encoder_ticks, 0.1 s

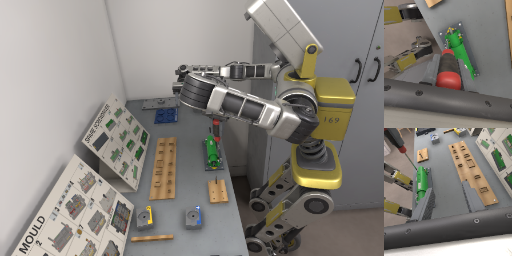R joints 72 33 -61 41 128 -99 -94, 544 -188 192, -21 86 -47, 97 24 0, 50. L joints 115 18 -109 117 -72 71 -18, 324 25 183, 0 0 -100, 94 -33 0, 29. Torso joints 393. Base. Camera 128 903 758, 28 -81 -52, -96 -29 -7
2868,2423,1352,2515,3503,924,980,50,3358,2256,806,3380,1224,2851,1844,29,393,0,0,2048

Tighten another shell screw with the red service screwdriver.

2868,2423,1352,2515,3503,924,979,50,3395,2246,771,3383,1251,2814,2174,22,393,0,0,2048
